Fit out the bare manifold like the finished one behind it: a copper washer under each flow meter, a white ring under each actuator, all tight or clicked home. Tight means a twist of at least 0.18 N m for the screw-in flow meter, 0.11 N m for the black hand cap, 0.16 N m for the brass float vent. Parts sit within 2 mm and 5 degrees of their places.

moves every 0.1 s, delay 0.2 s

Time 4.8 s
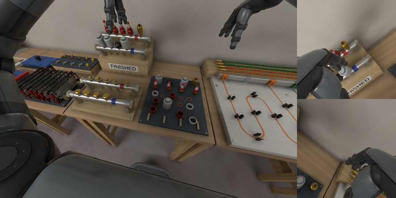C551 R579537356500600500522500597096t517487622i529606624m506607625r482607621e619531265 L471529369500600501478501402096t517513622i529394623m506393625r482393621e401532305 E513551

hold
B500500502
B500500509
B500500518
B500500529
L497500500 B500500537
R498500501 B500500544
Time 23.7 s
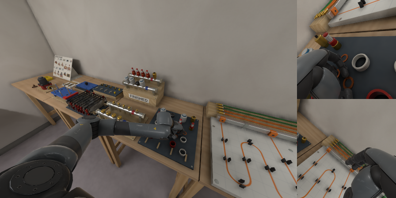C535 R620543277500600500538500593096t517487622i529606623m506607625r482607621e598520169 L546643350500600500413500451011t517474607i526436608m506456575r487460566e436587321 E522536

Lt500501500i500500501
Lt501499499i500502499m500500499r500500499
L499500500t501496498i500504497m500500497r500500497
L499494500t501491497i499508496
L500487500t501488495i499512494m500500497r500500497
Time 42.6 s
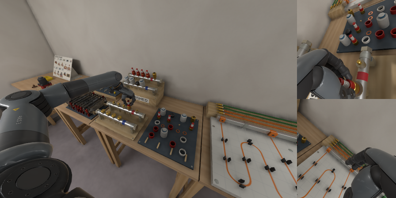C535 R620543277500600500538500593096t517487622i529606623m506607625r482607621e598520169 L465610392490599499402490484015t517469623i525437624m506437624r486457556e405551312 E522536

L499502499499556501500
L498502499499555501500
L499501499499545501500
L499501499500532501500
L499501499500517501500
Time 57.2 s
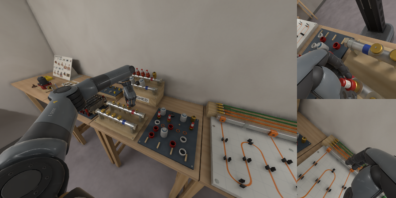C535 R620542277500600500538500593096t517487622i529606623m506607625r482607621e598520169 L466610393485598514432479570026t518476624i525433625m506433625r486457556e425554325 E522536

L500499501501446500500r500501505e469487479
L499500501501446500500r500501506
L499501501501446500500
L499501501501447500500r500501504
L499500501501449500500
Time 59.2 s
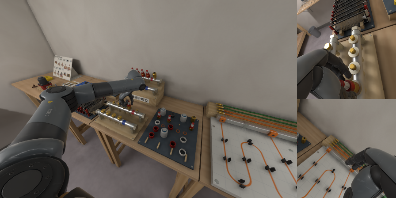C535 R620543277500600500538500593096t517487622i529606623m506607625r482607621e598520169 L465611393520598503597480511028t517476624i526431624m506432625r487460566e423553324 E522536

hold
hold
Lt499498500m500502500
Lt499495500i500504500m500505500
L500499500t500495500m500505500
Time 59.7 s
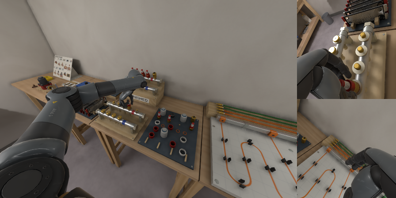C535 R620542277500600500538500593096t517487622i529606623m506607625r482607621e598520169 L465611393520598506594480527028t517476624i526431624m506432625r487460566e425554325 E522536

Lt500495500i500504500m500506500
Lt500500499i500504500m500506500
L500500500500503500500i500504500m500501499
L500500500500514500500i500504500
L500500501500527500500t500496500i500501500m500504499
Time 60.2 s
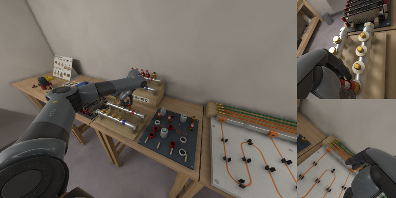C535 R620543277500600500538500593096t517487622i529606623m506607625r482607621e598520169 L465611393519598506594480527020t517473624i525436625m506437626r487460566e425554325 E522536

L500500502500540500500t501489498i500504498m500507498r500500498
L500501502500550500500t501485497i500506498m500509498r500500497e477489487
L501501502500554500500t501485496m500508497
L502501502500555499500m500508497r500500497
L502502501499555499500t501484495m500509496r500500497
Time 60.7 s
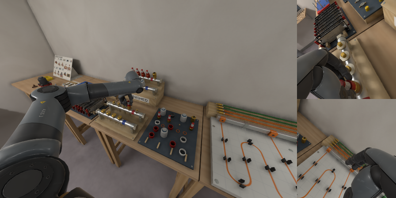C535 R620542277500600500538500593096t517487622i529606623m506607625r482607621e598520169 L465610393518598492590480460018t517472624i525438624m506438625r487460564e417551322 E522536

L503502501499555499500t501482495i500506498m500510496
L503501500500554499500i499507498r500500497
L503501500500554499500e486492487
L503502499499555499500r500499497
L502502498499554499500
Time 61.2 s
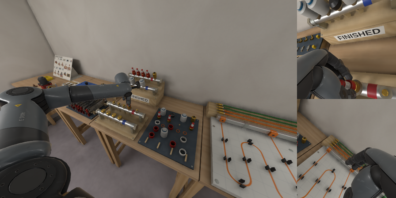C535 R620542277500600500538500593096t517487622i529606623m506607625r482607621e598521169 L466611393502598480511480403017t518471624i525438624m506438625r487460560e406548313 E522536

L502502498499554499500
L502501498499552499500t500482495m500510496r500499499
L502501498499552500500
L502501498499552500500e516508514
L501501498499553500500
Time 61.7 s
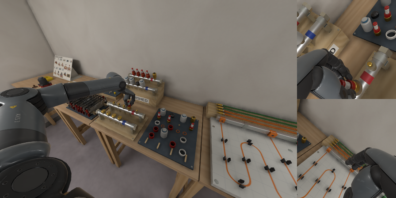C535 R620543277500600500538500593096t517487622i529606623m506607625r482607621e598520169 L466612393484598488423480440016t517471624i525438624m506439625r487458557e404548311 E522536

L501501498500554500500
L500501498500555500500
L500501499499556501500e533508521
L499501499499556501500
L499502500500555501500
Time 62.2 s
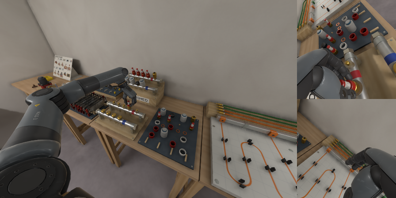C535 R620542277500600500538500593096t517487622i529606623m506607625r482607621e598520169 L466611392482598508408481534016t517472624i525438624m506439624r487458557e415553320 E522536

L499501500500555501500
L498501500500554501500e525499510
L499501501500544501500
L499501501500532501500
L500501501500518501500
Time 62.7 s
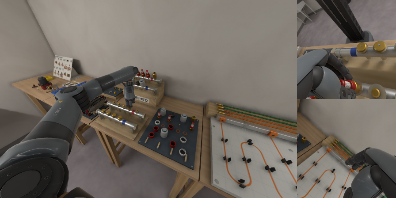C535 R620542277500600500538500593096t517487622i529606623m506607625r482607621e598520169 L466611392497598519481480596016t517471624i525438624m506440625r487458557e431555328 E522536

hold
L501501501501501502500t499482494r500499499
hold
L501500500500500500500
hold
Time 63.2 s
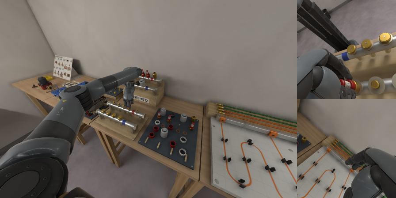C535 R620542277500600500538500593096t517487622i529606623m506607625r482607621e598520169 L466611392501598519503481598016t517471624i525438624m506440625r486457556e434555329 E522536

hold
L501500500
Lt499483495i500506498m500509496
L501500501501499501500t499492498i500503499m500504498
L501501501501498501500t500501500i500499500m500499500
L501501501501490502500
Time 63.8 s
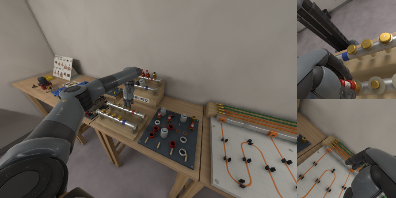C535 R620542277500600500538500593096t517487622i529606623m506607625r482607621e598520169 L466611392502598519503481598016t517471624i525438624m506440625r486457556e433555328 E522536

L501501501501477502500t500502500i500499500m500498500
L501501502501464501500t500502500i500498500m500497500
L501500501500454500500t500503500i500497500m500496500
L501499501500448500500i500496500e476495491
L500499501500446501500t500501500i500497500m500495500r500501502
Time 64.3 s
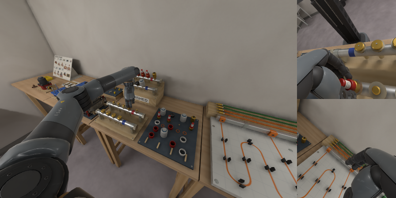C535 R620543277500600500538500593096t517487622i529606623m506607625r482607621e598520169 L466611392494598519471480594021t517474624i525435625m506437624r486457556e431556328 E522536

L500499500500446500500r500502506
R500500500 L500499501501446500500t500499500r500502507
L499499501501446500500r500502506
L500500502500446500500r500501505e473486480
L500500502500448500500
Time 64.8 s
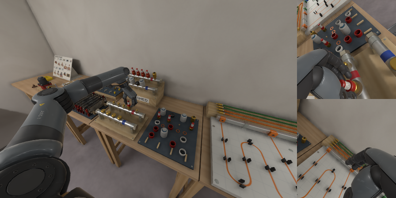C535 R620542277500600500538500593096t517487622i529606623m506607625r482607621e598520169 L466611392480598505405479525028t517476624i525431625m506431624r487459561e416553320 E522536

L500499502501449500500
L499500501501449500500
L498500501501449500500
L498500501500449500500
L499500501500447500500
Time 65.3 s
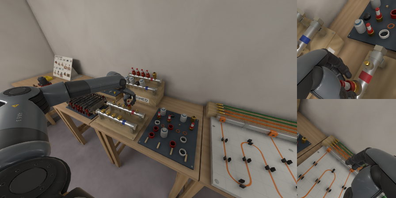C535 R620542277500600500538500593096t517487622i529606623m506607625r482607621e598520169 L466611393485598486428480433027t517475624i525431625m506431624r487460566e405547311 E522536

L499500501500452501500
L499500501501463500500e505501505
L500500500501477500500
R500500499 L499500500500490500500
hold
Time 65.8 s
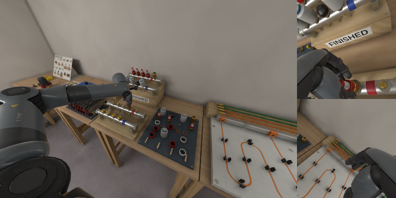C535 R620542277500600500538500593096t517487622i529606623m506607625r482607621e598520169 L466611393502598480506480402027t517475624i525431625m506431624r487460566e405547311 E522536

hold
hold
Lt500495500i500505500m500505500
L501500500
Lt500495500i500505500m500505500
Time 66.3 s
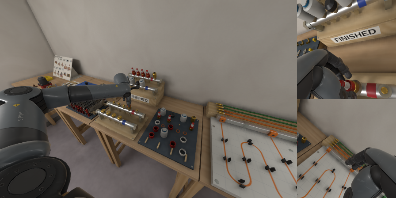C535 R620543277500600500538500593096t517487622i529606623m506607625r482607621e598520169 L466611393503598480515480403027t517475624i525432625m506431624r487460566e405547312 E522536

Lt500501500i500505500m500505500
Lt500501500i500505500m500502500
Lt501492498i500503499m500503499
Lt502476493i499508497m500508496r500499498
Lt503469489i499511496m500511495r500500497
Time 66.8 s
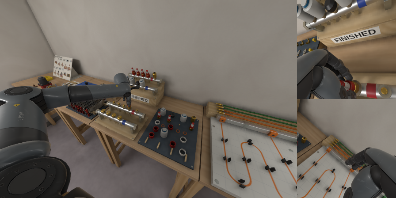C535 R620543277500600500538500593096t517487622i529606623m506607625r482607621e598520169 L466611393503598480515480403020t516474624i525438625m506437625r487460566e405547312 E522536

Li499511496m500513494
Lt504471489i499513496m500515494r500500497
L500500501499502500500t504469488i499514495m500516493r500500497
L500500501499513500500t505465485i499516494m500518492
L501501500499526500500t505462482i499517493m500519490r500500497
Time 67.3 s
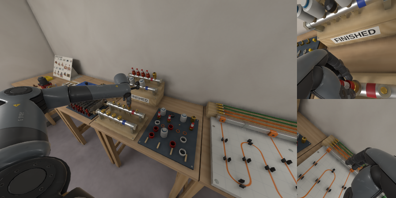C535 R620543277500600500538500593096t517487622i529606623m506607625r482607621e598520169 L466611393503598481514480403016t516470624i525439625m506436625r487460562e405547312 E522536

L502501499499539500500
L502500498499545500500r500499497
L502500498500538499500
L501500499500528499500e502498502
L501500499499521500500m500520490r500499499
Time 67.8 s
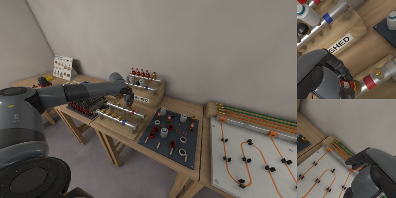C535 R620543277500600500538500593096t517487622i529606623m506607625r482607621e598520169 L467611393490598483456480412016t516470624i525440624m506436625r487459558e404547310 E522536

L501500500499517501500
L501500500499516500500
L501500499499515500500
L501500499499515501500
L501500499499515501500
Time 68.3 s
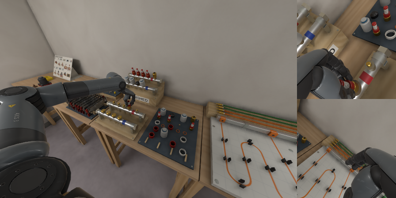C535 R620542277500600500538500593096t517487622i529606623m506607625r482607621e598520169 L466611392486598488427481434016t516470624i525439624m506436625r487458557e404547311 E522536

L501500499499515500500
L501500499499515500500
L501500499499515501500
L502500499499515501500
L502500499499511501500
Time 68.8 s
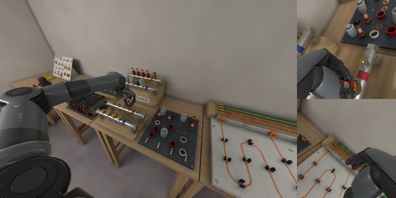C535 R620542277500600500538500593096t517487622i529606623m506607625r482607621e598520169 L466611392483598492412481457016t517470624i525439624m506436625r487458557e406548313 E522536

L502500499499507500500
L501500499499506500500
L501500500500498501500
hold
hold
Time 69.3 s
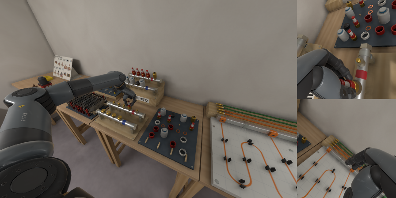C535 R620542277500600500538500593096t517487622i529606623m506607625r482607621e598520169 L466611392481598495406481471016t519470624i525439624m506437625r487458557e408550314 E522536

L501500500
hold
L501499499500503500500
L501499498500509500500t502463483r500499499
L501499498499514501500
L501499498499515501500
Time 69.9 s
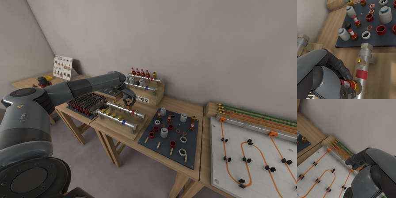C535 R620542277500600500538500593096t517487622i529606623m506607625r482607621e598520169 L466611392482598496406481472016t518470623i525439624m506436625r487458557e407549314 E522536

L501499498499513501500
L501499499500496500500
hold
hold
hold
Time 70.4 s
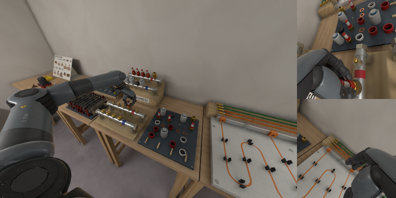C535 R620542277500600500538500593096t517487622i529606623m506607625r482607621e598520169 L466611392482598498404482481016t518470624i525439624m506436625r486457556e408551315 E522536

hold
L501500499499508501500
L501500499499515501500
L501500499499511501500
Lt499464483
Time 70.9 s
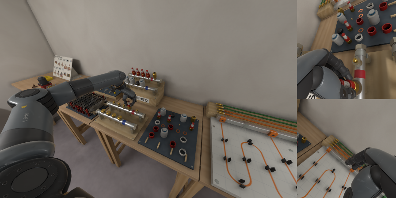C535 R620542277500600500538500593096t517487622i529606623m506607625r482607621e598520169 L466611392481598500402482488016t519470624i525438624m506437625r486457556e409551315 E522536

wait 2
L500500499t498480494i499509497m500510496
L499500500t501500500i500501500m500501500
Lt500501500i500499500m500499500
Lt500501500i500499500m500498500
L499500500500501500500t499501500i500498500m500497500
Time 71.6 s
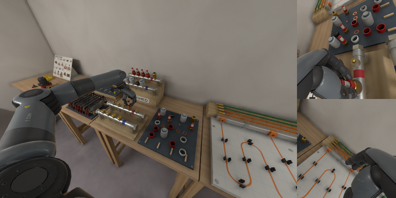C535 R620542277500600500538500593096t517487622i529606623m506607625r482607621e598520169 L466611392481598501402481494018t520471624i525437625m506437625r486457556e410552316 E522536

Lt499502500i500498500m500497500
Lt498507500i501493500m500494500r500502504
Lt498506500r500503506
Lt498503500r500502508
Li500499500
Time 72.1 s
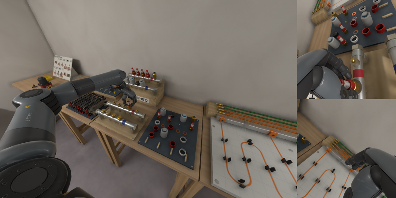C535 R620542277500600500538500593096t517487622i529606623m506607625r482607621e598520169 L466611392481598501402481496028t519476624i525432625m506431625r487458558e410552316 E522536

L500499500t499500500i500499500m500499500r500500504
L500494500t499505500i501494500m500494500r500500503
L501487500
L504480497500499500500
L509477493500498499500i500499500
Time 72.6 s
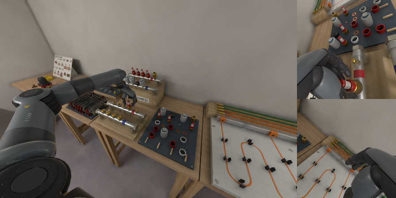C535 R620542277500600500538500593096t517487622i529606623m506607625r482607621e598520169 L466609392481598501402481495037t517480624i526426625m506426625r487460566e410552316 E522536

L518480488500497498500
L527485482500496497500
L535493477500495496500e495492495
L540502473500494496500
L542508472500494496500
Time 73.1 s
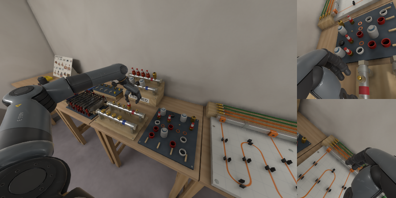C535 R620542277500600500538500593096t517487622i529606623m506607625r482607621e598520169 L476599386484599500402485490043t517483624i526423625m506423625r487460567e408548315 E522536

L541513472500495496500
L540517472501495495500
L539521473501494495500
L536523475500494496500
L533523478501495496500e507509506
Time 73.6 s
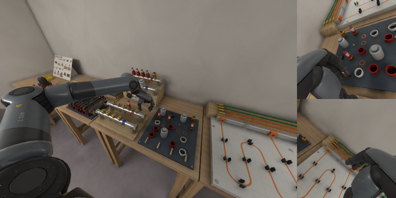C535 R620542277500600500538500593096t517487622i529606623m506607625r482607621e598520169 L498606371492600500402492479043t517483624i526423625m506423625r487460567e407548314 E522536

L526523482501495496500
L519521487501496496500
L510518492501497497500
L505514495500498498500
hold
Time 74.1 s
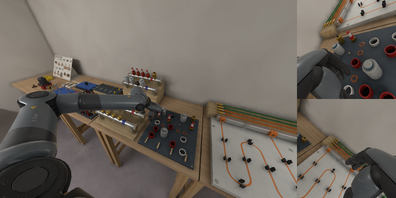C535 R620542277500600500538500593096t517487622i529606623m506607625r482607621e598520169 L513618361499600501404499471043t517483624i526423625m506423625r487460567e410554317 E522536

L500502500
hold
hold
L500504501
L500508501
L500513501
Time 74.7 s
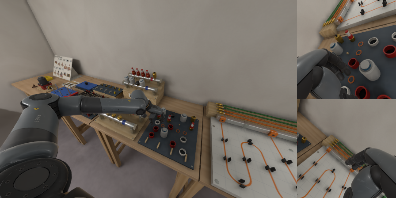C535 R620542277500600500538500593096t517487622i529606623m506607625r482607621e598520169 L514621360500600500405500469043t517483624i526423625m506423625r487460567e411556317 E522536

L500517501
L500521501
L500523501
L500522500
L499518500
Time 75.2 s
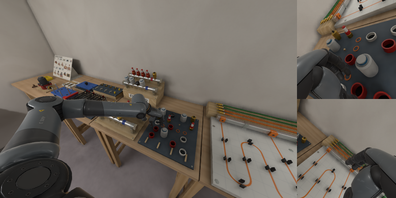C535 R620542277500600500538500593096t517487622i529606623m506607625r482607621e598520169 L514629361500600500405500469043t517483624i526423625m506423625r487460567e412560317 E522536

L500514499
L500510500
hold
L500501500
hold
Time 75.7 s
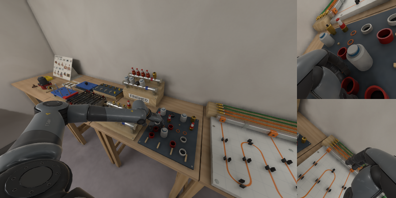C535 R620542277500600500538500593096t517487622i529606623m506607625r482607621e598520169 L514638361500600500405500469043t517483624i526423625m506423625r487460567e413565318 E522536

hold
Lt500493500i499506500m500506500
hold
Li499506500m500506500
Lt500494500i499506500m500506500
Lt500499500i500501500m500506500
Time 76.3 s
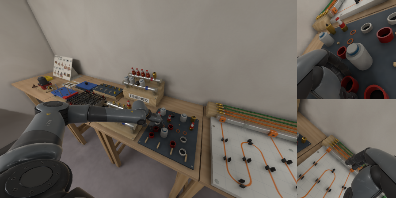C535 R620542277500600500538500593096t517487622i529606623m506607625r482607621e598520169 L514638361500600500405500469032t517477624i526429625m506428625r487460567e413565318 E522536

Lm500506499
Lt501495499i500504499m500502499
Lt501488497i499507498m500503498r500500498
Lt501486497i499507499m500504498r500500497
hold
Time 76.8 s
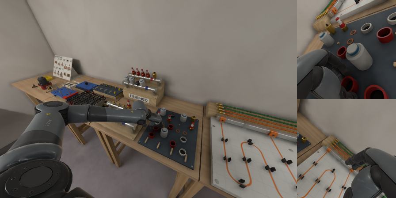C535 R620542277500600500538500593096t517487622i529606623m506607625r482607621e598520169 L514638361500600500405500469028t517477624i526431625m506433625r487460567e413565318 E522536

L500499500r500500497
L500493500i499507498m500505498r500500497
L499486500r500500497
L496478502500499500500t501487497r500500497
L492472505500497500500r500500497
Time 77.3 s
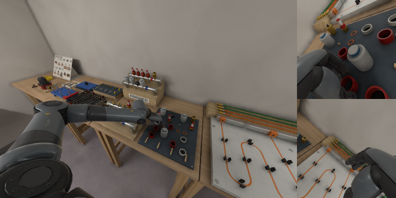C535 R620542277500600500538500593096t517487622i529606623m506607625r482607621e598520169 L514636361500600500405500469027t516475624i525431625m506433625r487460562e413565317 E522536

L485467511500492500500
L476464516500488501500i499508498m500506498r500499498e486475491
L470464520500486500500t502486496
L466466522500484500500r500499499
L464469523500483500500r500499499
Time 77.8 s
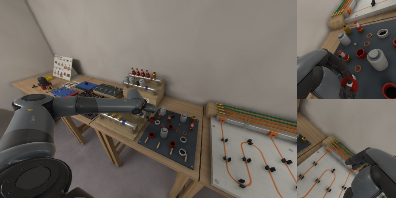C535 R620543277500600500538500593096t517487622i529606623m506607625r482607621e598521169 L506619366500600501410500456027t516475624i526431625m506433624r487459558e407556314 E522536

L463469525500483500500t502485497r500499499
L462472526499483501500r500499499
L461474526500483501500i499509498
L461478526500483500500
L462482525500484500500t502484496m500507498
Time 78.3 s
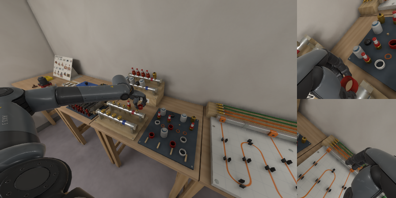C535 R620543277500600500538500593096t517487622i529606623m506607625r482607621e598520169 L486603380500600500429500430026t516475624i526431625m506433624r486457557e400545306 E522536

L467488521500484500500
L473494518500485500500
L482502512500489501500
L490507506500493501500
L496506502
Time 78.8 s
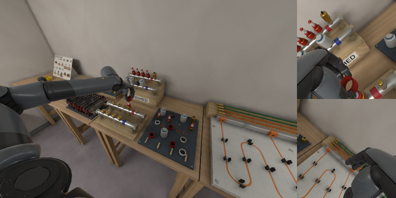C535 R620542277500600500538500593096t517487622i529606623m506607625r482607621e598520169 L468596392500600500452500412026t516475624i526431625m506433625r486457556e397541302 E522536

hold
hold
L500504500501500500500t503481495i499511497m500508497
L500508500t503474492i499514496m500511496
L500513499t503473491i499515496m500512495
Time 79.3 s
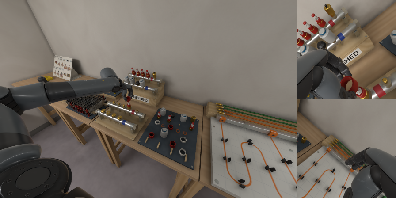C535 R620543277500600500538500593096t517487622i529606623m506607625r482607621e598520169 L466598393500600500456500410026t516475624i526431625m506433625r486457556e397542302 E522536

L500517499
L500520500
L499522500
L500521500e501503502
L500518500
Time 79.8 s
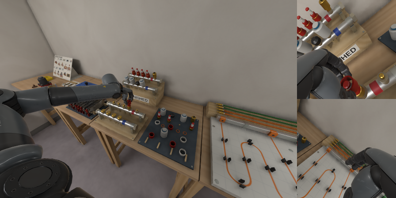C535 R620543277500600500538500593096t517487622i529606623m506607625r482607621e598520169 L466607392500600500456500410025t516474623i525431625m506433624r486457556e397544302 E522536

L500513500
L499510499
hold
L500501500
hold
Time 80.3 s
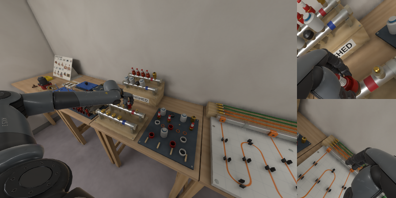C535 R620542277500600500538500593096t517487622i529606623m506607625r482607621e598520169 L466615392500600500456500410025t516474623i525431625m506433624r486457556e397546303 E522536

hold
L500503500t505469488i499518494m500515494
L499507500t507455478i498525491m500522490
L499509500t508454476i498526490m500523489
L500509500t508454476i498527490
L500513500499500500500t508454476
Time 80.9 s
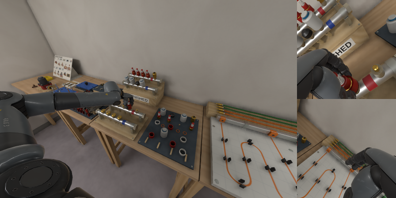C535 R620542277500600500538500593096t517487622i529606623m506607625r482607621e598520169 L466616392500600501456501410024t516474623i525432625m506434624r486457556e397547304 E522536

L500516500
L499519500
L499522500
L499526500
L499528500
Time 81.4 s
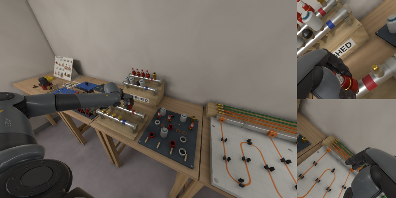C535 R620543277500600501538500593096t517487622i529606623m506607625r482607621e598521170 L466617394500600502456502410024t516474623i525432624m506434624r486457556e397548305 E522536

L499528500
L499526500
L499519500
L499511500
L499505500
